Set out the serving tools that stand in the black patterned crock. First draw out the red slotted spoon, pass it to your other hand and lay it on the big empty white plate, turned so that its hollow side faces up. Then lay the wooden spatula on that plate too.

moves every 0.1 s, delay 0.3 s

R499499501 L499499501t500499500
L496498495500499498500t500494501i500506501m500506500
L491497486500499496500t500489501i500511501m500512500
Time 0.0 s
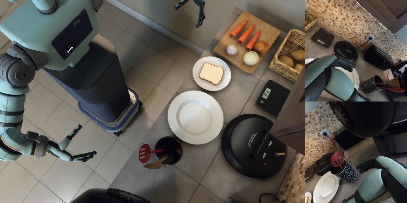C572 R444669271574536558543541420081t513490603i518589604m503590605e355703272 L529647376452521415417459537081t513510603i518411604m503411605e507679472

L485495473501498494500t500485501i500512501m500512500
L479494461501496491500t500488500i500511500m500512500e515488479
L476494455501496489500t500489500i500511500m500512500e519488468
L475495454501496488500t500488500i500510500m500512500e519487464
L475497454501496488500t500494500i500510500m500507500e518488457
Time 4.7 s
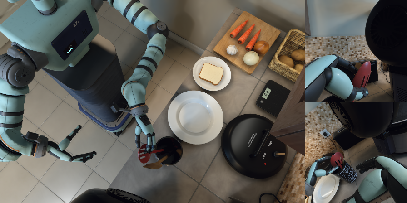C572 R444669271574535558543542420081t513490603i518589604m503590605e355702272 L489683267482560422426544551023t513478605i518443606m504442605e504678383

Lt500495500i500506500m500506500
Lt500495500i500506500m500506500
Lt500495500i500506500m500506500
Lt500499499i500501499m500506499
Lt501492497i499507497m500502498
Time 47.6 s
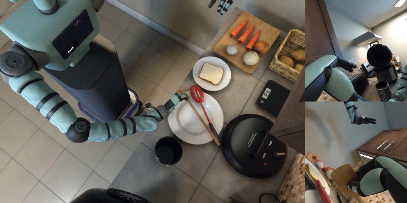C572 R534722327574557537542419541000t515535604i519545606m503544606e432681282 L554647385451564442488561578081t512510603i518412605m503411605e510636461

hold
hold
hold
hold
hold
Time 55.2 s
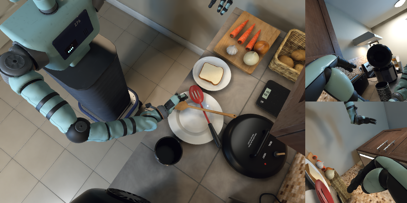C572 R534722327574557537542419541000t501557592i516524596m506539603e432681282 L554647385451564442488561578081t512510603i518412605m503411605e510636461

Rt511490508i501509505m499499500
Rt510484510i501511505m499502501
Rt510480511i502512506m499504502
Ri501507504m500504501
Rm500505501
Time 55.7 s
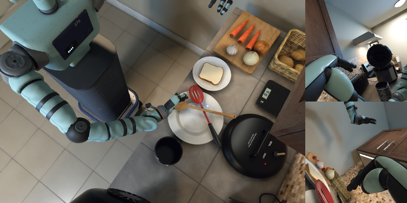C572 R534722327574557537542419541000t501555593i516530600m506540604e432681282 L554647385451564442488561578081t512510603i518412605m503411605e510636461

Rt511484508
Rt510487506m501504501
Rm501504501
Rt509487505
Rm501505502
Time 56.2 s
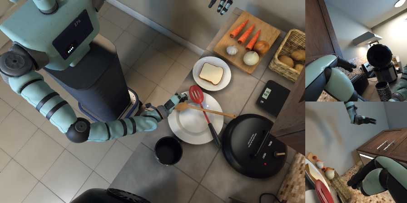C572 R534722327574557537542419541000t500547597i518539604m506541604e432681282 L554647385451564442488561578081t512510603i518412605m503411605e510636461

hold
Rt508488505m501504502
hold
Rt502500499i500498499m499498499
Rt501492501i500503501m498501500
Rm498499500
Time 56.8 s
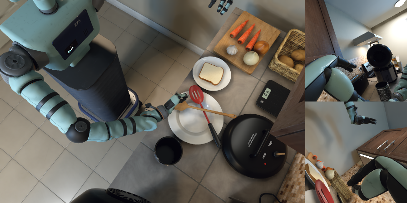C572 R534722327574557537542419541000t507536601i518539604m507547606e432681282 L554647385451564442488561578081t512510603i518412605m503411605e510636461

Rt501492502m499498500
Rt501496501
Rt501498501m499498499
Rt502500501
Rt502502500i500496499m499498499
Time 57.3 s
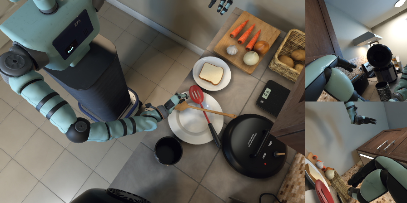C572 R534722327574557537542419541004t509526603i518541605m505544606e432681282 L554647385451564442488561578081t512510603i518412605m503411605e510636461

Rt503516495i499488495m500494497
Rt504527487i498481489m500490494
Rt504525487i499483490m500491495
Rt504515493i500489494m499495498
Rt503506498i500496498m499498499
Rt501491503i502508503m499504502
Rt501496503m499503502
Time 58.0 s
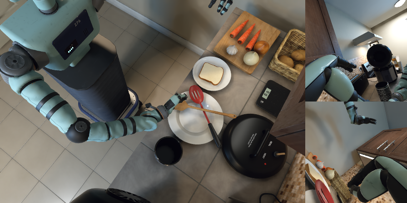C572 R534722327574557537542419541000t510534601i517535603m506540603e432681282 L554647385451564442488561578081t512510603i518412605m503411605e510636461

hold
Rt501501501
Rt501502500
Rt501502500i499499500
Rt501502501
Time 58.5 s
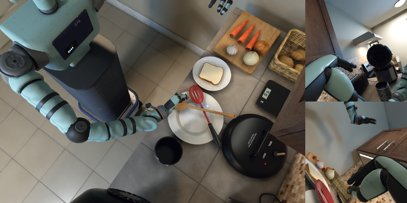C572 R534722327574557537542419541001t511529604i519543606m503543606e432681282 L554647385451564442488561578081t512510603i518412605m503411605e510636461

Rt501502501
Rt501503501m500499500
Rt501504500m500499499
Rt501508497i499494498m500496498
Rt503520491i498486494m501493496
Rt503520491
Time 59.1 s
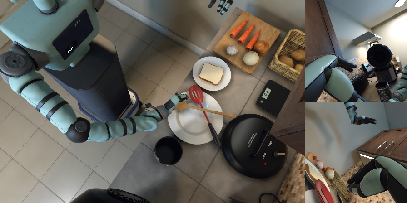C572 R534722327574557537542419541000t512533605i518542606m503542606e432681282 L554647385451564442488561578081t512510603i518412605m503411605e510636461

Rt502510496i499493497m500497498
Rt501500500i499500500m499500500
Ri499501500
Rt501501499
hold
hold
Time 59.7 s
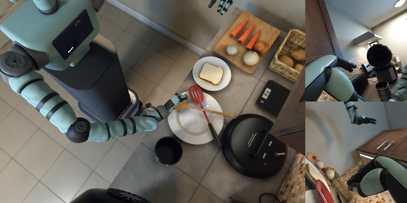C572 R534722327574557537542419541000t511535604i518540605m503540605e432681282 L554647385451564442488561578081t512510603i518412605m503411605e510636461

hold
hold
Rt500502499
Ri501501500
hold
hold
hold
hold
hold
hold
hold
hold
hold
hold
hold
hold
hold
hold
hold
hold
hold
hold
Ri500501500
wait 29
Ri500501500
hold
hold
hold
hold
hold
hold
hold
hold
hold
hold
hold
hold
hold
hold
hold
hold
Ri501502500
hold
hold
hold
hold
hold
hold
hold
hold
Ri500502500
hold
hold
hold
hold
hold
hold
hold
hold
hold
hold
hold
hold
hold
hold
hold
hold
hold
hold
hold
Ri500501500
hold
hold
hold
hold
hold
hold
hold
hold
hold
hold
hold
hold
hold
hold
hold
hold
hold
hold
hold
hold
hold
hold
hold
hold
hold
hold
R492491497 L497503495503500498500t500495502i500502501m500501500
R484482493t501501499i501502500m500501500 L496509490506501495500t500487502i500508501m500507500
R475475486501500500500t500491502i502512503m500512503 L495515484510502492500t500484501i500512501m500512500
R466473481502499501500t500470503i502533504m499528505 L495520480513502490500i500511500m500511500
R459478478503498502500t501458500i503545501m500540502 L494522477514503489500t500492499i500509499m500512499
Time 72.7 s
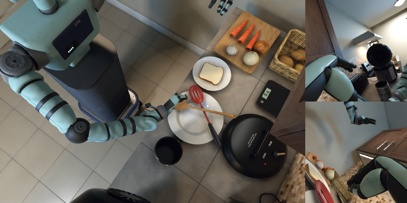C572 R534721327574557537542419541000t511533603i518539605m503540605e430680281 L554648385451565442488561578081t512510603i518412605m503411605e510636461

R456483476503498502500t501465497i499538497m501537497e464478475 L494523477513503488500t500490500i500510500m500512500
R455487475504498502500i498523495m501523496e464479479 L495525477513503487500t500486500i500511500m500512500
R454488475504498502500e463480482 L495525476513503488500t500488500i500512500m500512500
R454489474504498502500t501498499i499504498e462479485 L495526475513504488500t500498500i500502500m500501500
R454490474504498502500 L495527474512504487500t501487497i500509498m500505499
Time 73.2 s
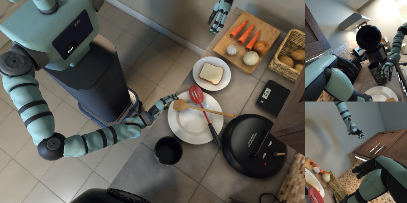C572 R515709316572557539544419538071t512496605i521579607m503579608e413670266 L553661375463585462503542591049t513491604i518430605m503429605e512633454

R453489474504498502500t501501500i499502499 L494527473511504486500t500498500i500504500m500504500
R455489475503498502500 L494529472511504486500t501493499i500507499m500504500
R464491480503498502500 L495530471511504486500t502483494i499513496m500507498
R474494487i500503499 L495531470510504485500t500501500i500501500m500501500
R487497494501499501500 L495532469508504484500t499508502i500495502m500500501e500498465
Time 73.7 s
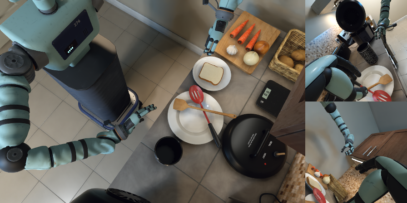C572 R490704302569557545546418534081t513489603i518586605m503589606e390659258 L551677361483598486517517597022t513476603i518443605m503439605e515631442

R496499498 L495533468507504484500
L496534467506503484500
L496535466505503484500i500499500
L495535466504503484500
L495535465503502483500
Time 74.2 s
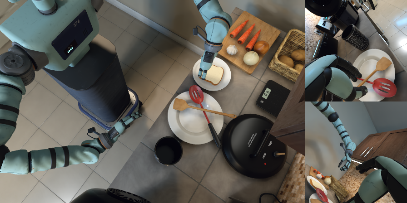C572 R478701296567557548547418532081t513490603i518587605m503589606e380655258 L550696344511599505526493596022t513477604i518444606m503442605e516631423

L495535464501501483500
L495534466500500483500
L497527473500500486500
L498518481499500490500
L499509492
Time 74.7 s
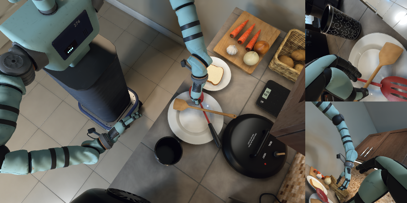C572 R478701295567557548547418532081t513490603i518588605m503589606e380655258 L549716324541591511526477594024t512479605i518443606m503442606e511636399

hold
R500498503 L500498502
hold
hold
L499499501
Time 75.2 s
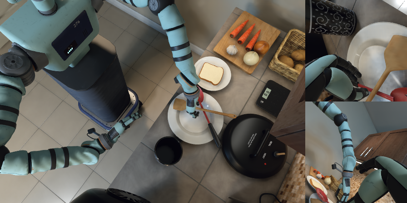C572 R478701295567557548547418532081t513490603i518588605m503589606e380655258 L548725315554583510522474594024t512479605i518443606m503442606e505640386

L500499502
R500498502 L500499503
hold
hold
R500499502
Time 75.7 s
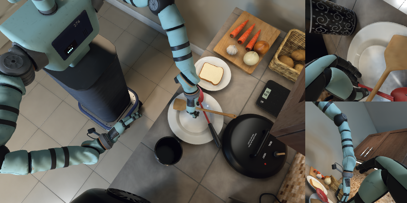C572 R478701295567557548547418532081t513490603i518588605m503589606e380655258 L549725315554583510522474594024t512479605i518443606m503442606e505640386

hold
hold
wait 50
L503504503
L507510504
L511515504500501500500
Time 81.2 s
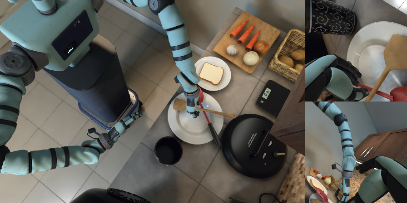C572 R478701296567557548547418532081t513490603i518588605m503589606e380655258 L549725315554583510522474594024t512479605i518443606m503442606e505640386

L513518505
L511517505
L508512504
L505507503
L503504502
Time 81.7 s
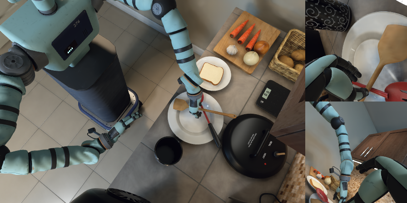C572 R478701295567557548547418532081t513490603i518588605m503589606e380655258 L553732316554584510523474594024t512479605i518443606m503442606e508648387

L501502502
hold
hold
Lt500496500i500504500m500503500
Lt500494500i500506500m500506500
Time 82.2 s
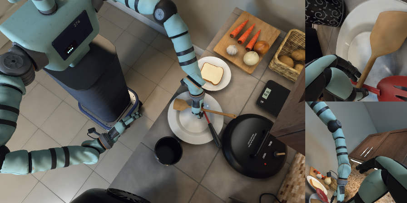C572 R478701296567557548547418532081t513490603i518588605m503589606e380655258 L556737317554584510523474594024t512479605i518443606m503442606e509654388

Li500506500
Lt500495500i500506500m500506500
Lt500495500i500506500m500506500
Lt500495500i500506500m500506500
Lt500499500i500503500m500506500
Lt501494498i500504498m500502499
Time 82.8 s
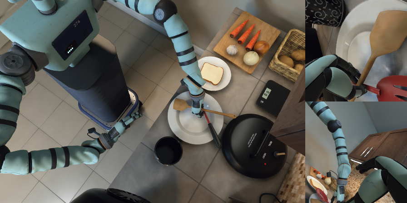C572 R478701296567557548547418532081t513490603i518588605m503589606e380655258 L557737317554583510523474594012t513473605i518449606m503448606e509654388

Lt501488496i500507497m500502498
Lt501484494i499509496m500503497
hold
Li499510496m501506497
hold
